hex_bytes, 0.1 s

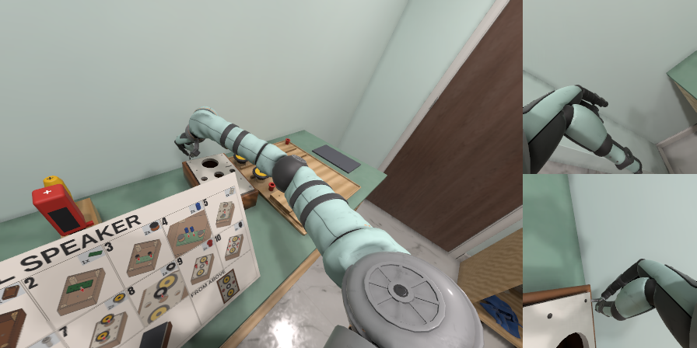R -205 406 578, 9 94 32, -95 -1 31, 0, tips 13 29 105, 13 48 105, 5 37 60. L -580 210 -125, -11 99 8, 80 14 -58, 61, tips 13 11 103, 13 -89 104, 5 -37 63. Base. Head -43 29. Camera 527, 10 62 78, 99 -16 0

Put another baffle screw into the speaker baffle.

8047FF8147F7801811FFF8008008008008008008008008008008008008008008003E2800800800800800800800800800800800800800800
